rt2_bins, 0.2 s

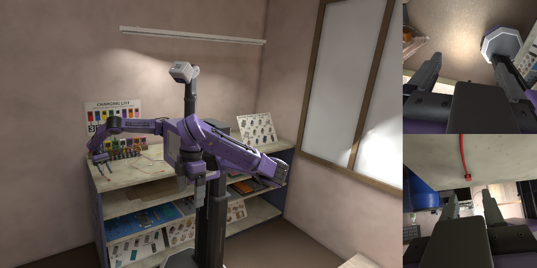R 398 -423 52, -18 74 -64, -97 -22 1, 42. L 308 463 349, 0 0 -100, 0 -100 0, 94. Base. Camera 635 1026 753, -51 -80 -30, -85 53 4

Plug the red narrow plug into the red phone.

0 126 134 117 128 127 126 198 128 128 128 128 128 128 0 128 128 128
